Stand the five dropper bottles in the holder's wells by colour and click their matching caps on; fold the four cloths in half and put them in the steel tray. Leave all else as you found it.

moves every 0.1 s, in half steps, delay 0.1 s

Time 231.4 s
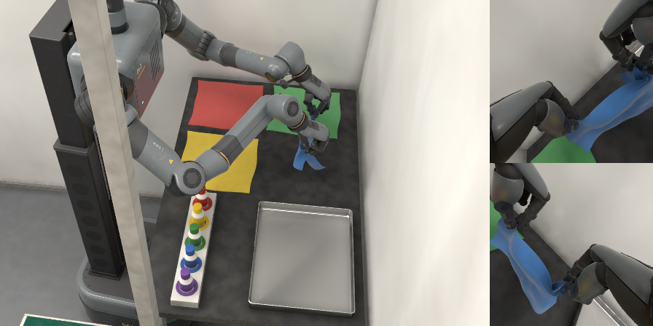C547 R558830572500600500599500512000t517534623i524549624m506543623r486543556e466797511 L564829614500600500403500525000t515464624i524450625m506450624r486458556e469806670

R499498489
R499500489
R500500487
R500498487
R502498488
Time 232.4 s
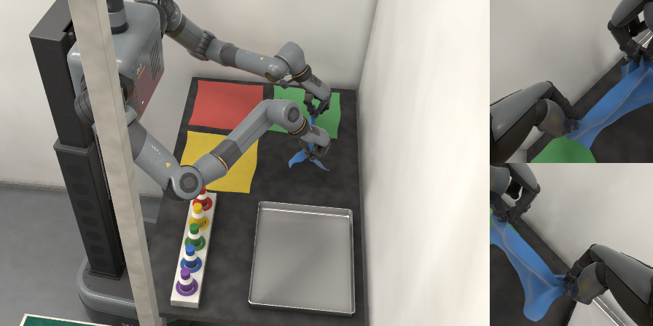C547 R558830567499600500599500512000t517534623i524549624m506543623r486543556e464798508 L564829614500600500403500525000t515464624i524450625m506450624r486458556e469806670

R499500492
R499498492
R500498490
R500500490
R500500490
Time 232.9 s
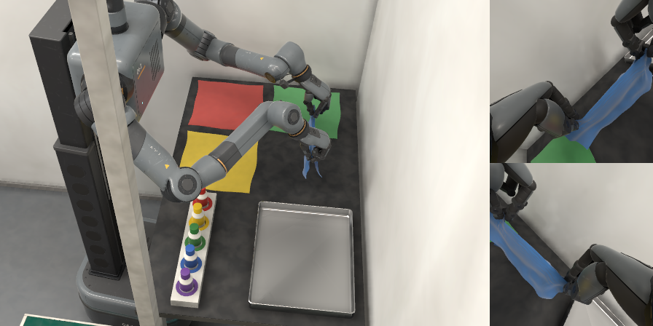C547 R558830564500600500599500512000t517534623i524549624m506543623r486543556e464798506 L564829614500600500403500525000t515464624i524450625m506450624r486458556e469806669

R500500503
hold
hold
hold
hold
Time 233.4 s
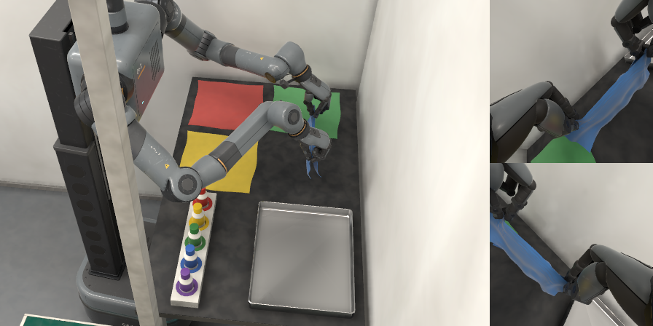C547 R558830565499600500599501511000t517534623i524549624m506543623r486543556e464798507 L564829614500600500403500525000t515464624i524450625m506450624r486458556e469806669

hold
hold
hold
hold
hold
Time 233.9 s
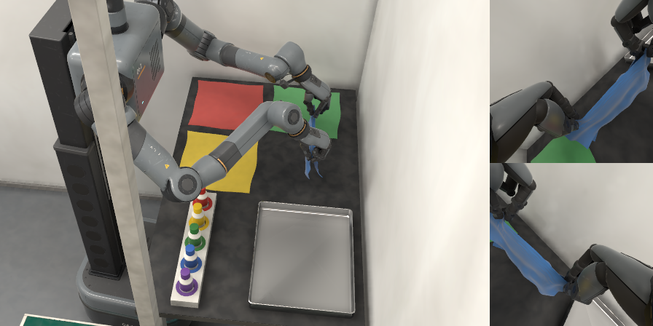C547 R558830565499600500599500512000t517534623i524549624m506543623r486543556e464798507 L564829614500600500403500525000t515464624i524450625m506450624r486458556e469806669

R498500499
hold
hold
hold
hold
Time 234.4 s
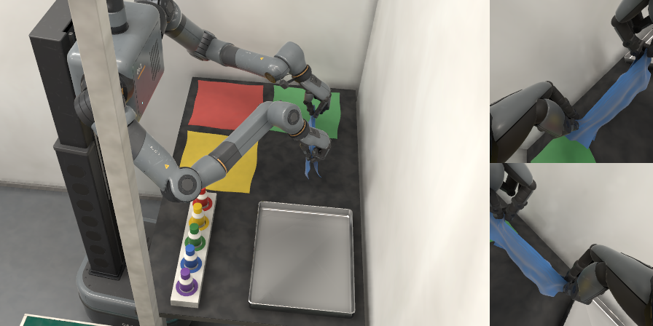C547 R558830565500600500599500512000t517534623i524549624m506543623r486543556e464798506 L564829614500600500403500525000t515464624i524450625m506450624r486458556e469806669

hold
hold
hold
hold
hold
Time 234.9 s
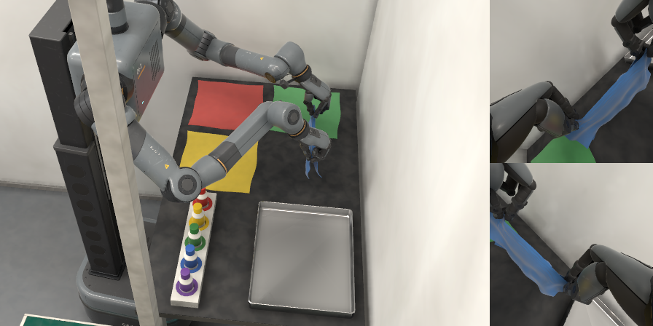C547 R558830565499600500599500511000t517534623i524549624m506543623r486543556e464798506 L564829614500600500403500525000t515464624i524450625m506450624r486458556e469806669

hold
hold
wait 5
R501498493 L501498493
R501498486500500497500 L501498486500500497500
R503498477499500494500 L503498477499500494500
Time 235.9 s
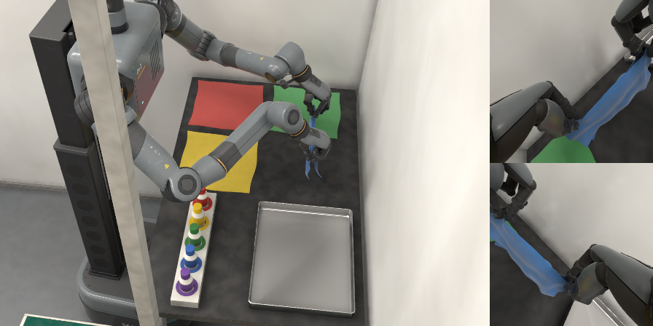C547 R558830564500600500599500511000t517534623i524549624m506543623r486543556e463798506 L564829613501600500403501525000t515464624i524450625m506450624r486458556e469806669

R505496468499500494500 L504496470499500494500
R507494459499500494500 L506494461499500494500
R509496451499500492500 L507494452501500493500
R511496445500500490500 L508496445500498490500
R510494439500500490500 L510492439499498489500
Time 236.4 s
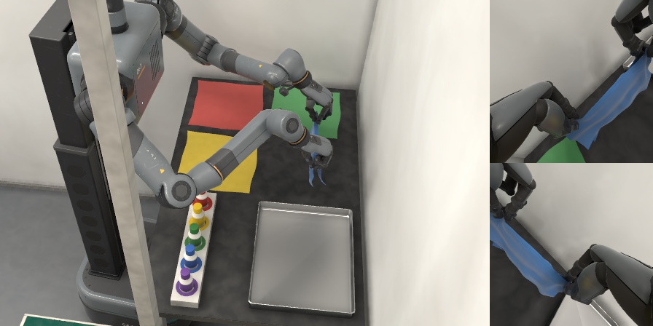C547 R560829553506600499599494511000t517534623i524549624m506543623r486543556e459798499 L566828602507600500403507525000t515464624i524450625m506450624r486458556e472808662

R510492436499498489500 L510492436499500489500
R511494435499498489500 L510492436499500489500
R511492435499500489500 L510494436499500489500
R511494435500500490500 L510494436499500489500
R511496435500500490500 L510496436499500489500
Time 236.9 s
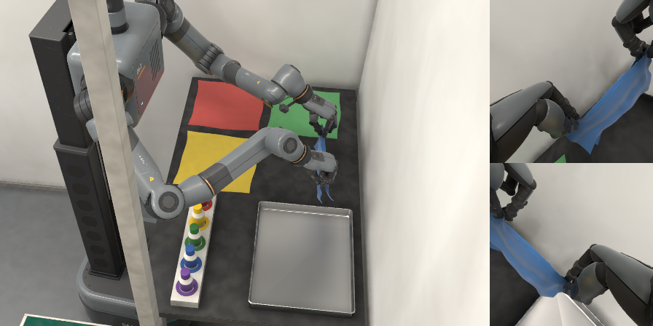C547 R563827535517599499598484512000t517534623i524549624m506543623r486543556e452798490 L569826584517599499404517524000t515464624i524450625m506450624r486458556e476809651

R512498433499500489500e479490468 L510496436500500490500
R511500435499498489500 L510498436500500490500
R511500435499498489500 L510500436499498489500
R513500436499500489500 L510502436499498489500
R513500436500500490500 L511500435499500489500e517490460
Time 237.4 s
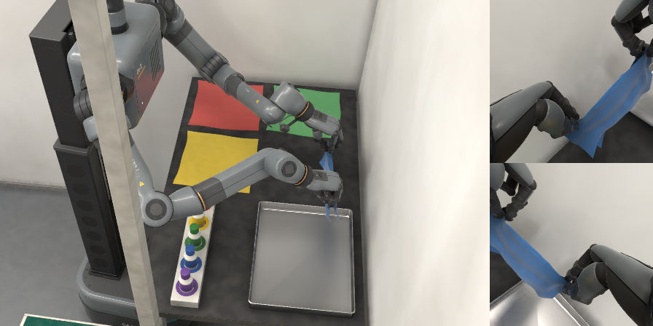C547 R567827517527596498596474513000t517534623i524549624m506543623r486543556e447795483 L572825566527596499406526523000t515464624i524450625m506450624r486458556e480808639

R511502435500500490500 L513500436499500489500e518488461
R511502435499500489500 L511502435499500489500e522482466
R511502435499500489500 L510502436499500489500e533470475
R513500436499500489500 L510500436499500489500e540462476
R514500434499500489500 L511502438500500490500e538460472
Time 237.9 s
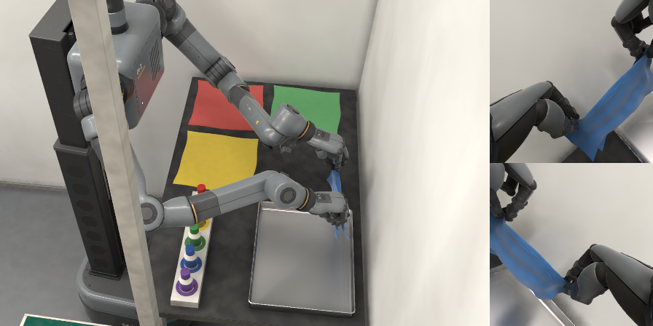C547 R571827499536593498592464513000t517534623i524549624m506543623r486543556e443793478 L575826548537593498410536523000t515464624i524450625m506450624r486458556e488801630

R513502436500500490500 L511504438500500490500e530466460
R513502436500498490500 L511504438499500489500e514474450
R511508438499498489500 L510508439497500490500
R510528452499500492500 L510526452498500493500
R507548469 L507546469499500494500
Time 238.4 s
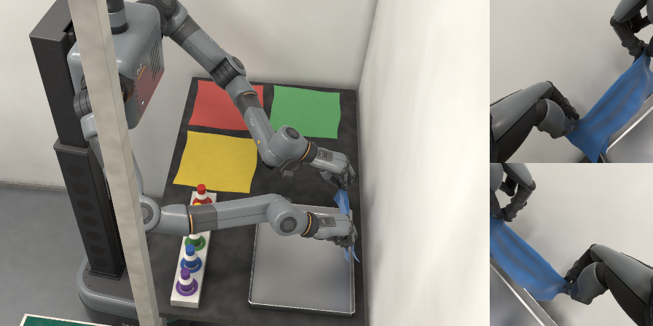C547 R574829481545589498588455514000t517534623i524549624m506543623r486543556e443790475 L578827531546589498414545522000t515464624i524450625m506450624r486458556e491794616

R497556488500500497500 L496558489
R483556499 L482560501
R463550504 L465552505
R449542503 L451542504
R445540502499500502500 L445538505499500502500
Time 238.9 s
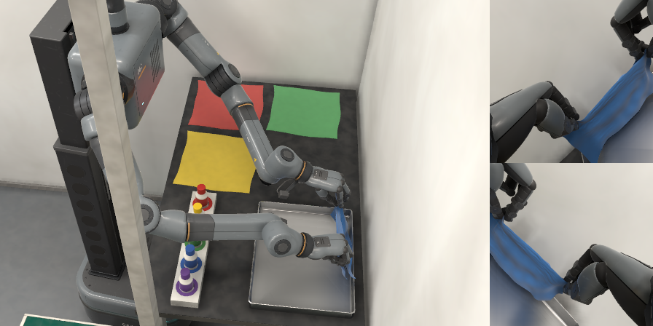C547 R569843479547588498588454514000t517534623i524549624m506543623r486543556e437796478 L574842529547588498414547523000t515464624i524450625m506450624r486458556e486798614

R449540503500500503500 L448540504500500503500
R456542504500500503500 L455544505500500503500e483518512
R461544504500500503500 L461544504500500503500e485516509
R465540503500500503500 L463540504500500503500e485514506
R468536502500500503500 L468536502500500503500e485512503
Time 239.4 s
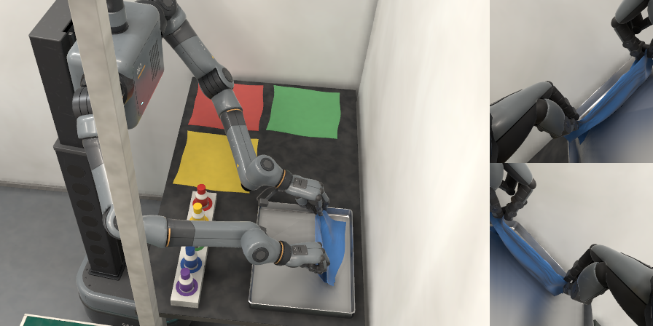C547 R556855480545590498589456514000t517534623i524549624m506543623r486543556e427801479 L561853530546589498414545522000t515464624i524450625m506450624r486458556e481804618

R473532502 L473532502500500503500
R479530501500500503500 L478528503500500503500
R483522502 L483524502500500503500
R484518500500500503500 L486520502500500503500
R490514500 L489514501500500503500
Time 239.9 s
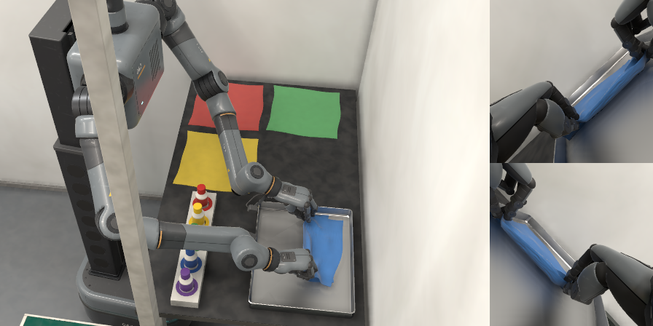C547 R550863481543590498590458514000t517534623i524549624m506543623r486543556e423803481 L554861530544590498412543522000t515464624i524450625m506450624r486458556e478806618

R493510499499500502500 L493510502
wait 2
L500500500
R500500500
Rt503525490i499485493m500492494
R497500500t502517494i499493497m500500498r500499502 L497498500t504480492i500506498m500504497r500500502
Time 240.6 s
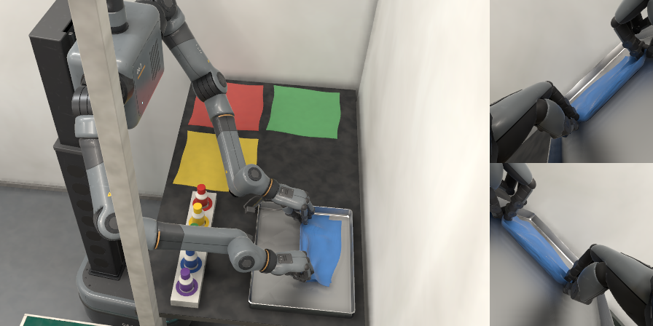C547 R549864481542591497590459514000t517534623i524549624m506543623r486543556e423804481 L553863530543590498412542522000t515464624i524450625m506450624r486458556e477806617

R494500501t501502499i501508501m500514502r500499505 L496498502t502497498i501493501m500491500r500501505
R494500501t500492500i502518500m500524502r500500507 L493500502t502510499i502483500m500486500r500504508
R494500501t500489501i502517501m500522502r500500507 L493500502t502513500i502482500m500484501r500502507
R496498502t500489501i501514500m500515501r500499505 L494500501t501514501i501485499m500487501r500500506
R496498502m500506501r500498504 L494498501t500506501i501492499m500493501r500499503
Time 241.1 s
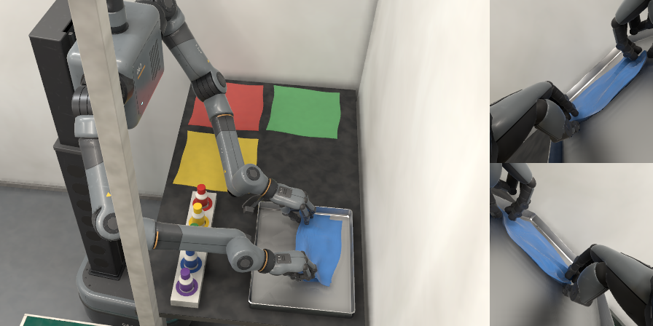C547 R547864481542591497590459514021t517528623i525566625m506566624r487542564e421804481 L551863531543590498412542522020t517472623i525435625m506435624r487460564e477807618

R493500502i500502499m500501500r500499502 L493498499i500498499
L494498501
Rt500498501
Rt500498501
R499502502
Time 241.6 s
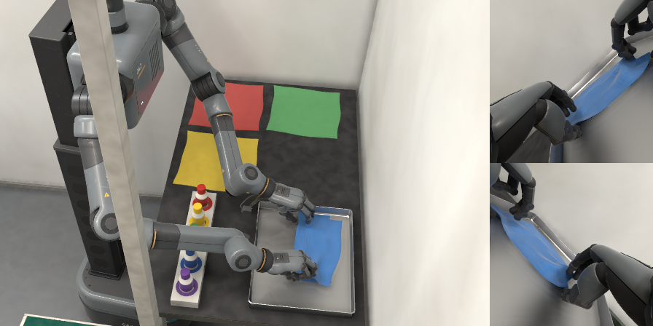C547 R546864481542591497590459514027t517525624i526569624m506569625r487540567e420804481 L550863531543590498412542522028t517476624i526431624m506431625r487460566e477807619

Rt500498500
Rt500497500
R497498500502500501500 L498496499
R494490501502498504500 L497488500500500503500
R494482501 L494482501501500506500
R496474499502500504500t500501500 L492476501499500507500
R496468502501500508500 L495470503501500508500
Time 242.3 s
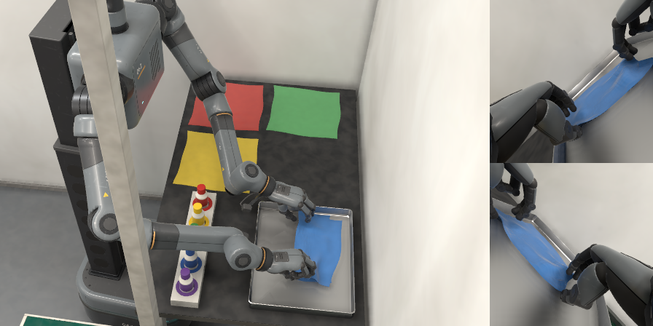C547 R545862482540592499591461515030t517523624i526569624m506569625r487540567e419801478 L549860530540592498411539523028t517476624i526431624m506431625r487460566e477808620

R500462503500500513500 L502466504501500511500
R506460505500500516500t500501500 L509462505502500514500
R513458506502500517500 L513458506499500517500e517490504
R515458507502500517500 L515458507501500518500e520488503
R515458507499498517500 L515460507502500517500
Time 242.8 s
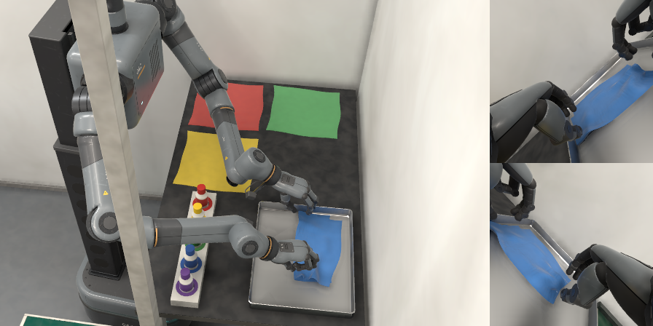C547 R546851482527596500595473514028t517524624i526569624m506569625r487540567e424792470 L550850532528596498407527523028t517476624i526431624m506431625r487460566e480806622

R513460506500498516500 L515464507502500514500
R513462506502500514500 L513466506502500514500e524480499
R511470506500500513500 L512470504500500513500e529476502
R509474505498500512500 L510474503500500510500e526480503
R508478503500500510500 L509478505501500508500e522482502
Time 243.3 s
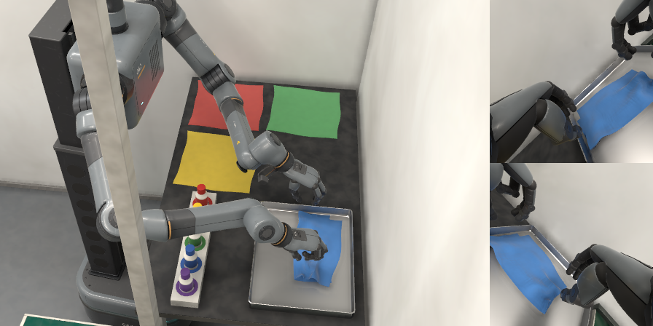C547 R549842484515599500598485515028t517524624i526569624m506569625r487540567e431785467 L553841533516599499404515523028t517476624i526431624m506431625r487460566e485802622

R508482503502500507500 L506482502501500508500e519484502
R506486502501500506500 L503488502e516486502
R502492501 L503492502500500503500e515488504
R502494501 Le509490502
hold
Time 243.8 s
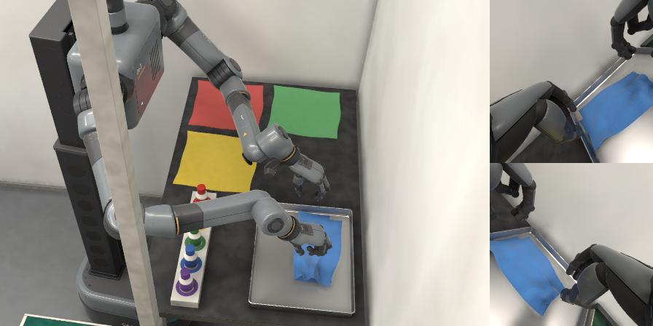C547 R550838484508600500599492515028t517524624i526569624m506569625r487540567e435782467 L555837534509600500403509523028t517476624i526431624m506431625r487460566e490798623

hold
hold
R502502504t500505500i500496500m500495500 L499498507499498502500t500505500i500495501m500495500
R505502509502502497500 L498498516t500510500i501490501m500490500
R509504515501504493500t500505500i500496500m500495500 L497500526500498503500i501491500
